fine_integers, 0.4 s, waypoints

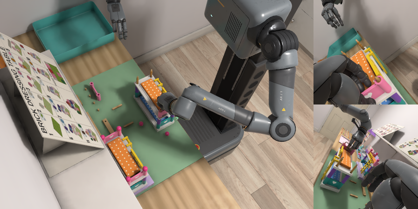R 426 -315 248, 9 32 -94, 27 90 34, 46, tips 17 16 124, 26 78 125, 6 78 125, -13 40 67. L 409 97 179, -3 -4 -100, -3 100 -4, 22, tips 17 -28 124, 25 -67 124, 6 -66 124, -13 -40 65. Base. Camera 860 647 1415, -29 -41 -86, -87 49 6
42617,-31459,24809,4419,30170,5226,4572,1691,1579,12380,2637,7796,12482,560,7804,12478,-1310,4024,6670,40902,9686,17865,525,-31080,641,2228,1692,-2767,12369,2530,-6653,12423,560,-6635,12424,-1314,-4018,6491,0,0,0

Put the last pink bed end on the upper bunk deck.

44260,-30774,24679,5888,29883,4684,3565,1691,2029,12380,2637,7346,12482,560,7354,12478,-1320,4027,6620,40884,9986,20007,655,-31021,846,2224,1657,-2693,12298,2553,-6666,12422,560,-6720,12425,-1322,-4012,6622,0,-1,0
